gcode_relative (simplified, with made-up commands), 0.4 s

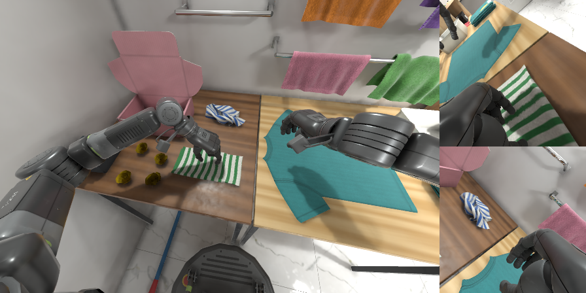R 488 -141 901, 25 8 -97, 93 27 26, 27, tips 15 25 124, 21 68 125, 4 68 125, -12 68 121, -27 70 109. L 451 103 787, 0 2 -100, 7 100 2, 27, tips 15 -18 125, 15 -76 126, 6 -43 74, -10 -41 66, -22 -39 60. Base. Head 8 42. Camera 160 11 1251, 61 10 -79, 14 -99 -2

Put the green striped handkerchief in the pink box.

T2 G91 G1 X0.1 Y5.4 Z0.3 A-0.5 B0.0 C0.5 S26.4
T2 M100 (index) 0.1 1.2 0.0
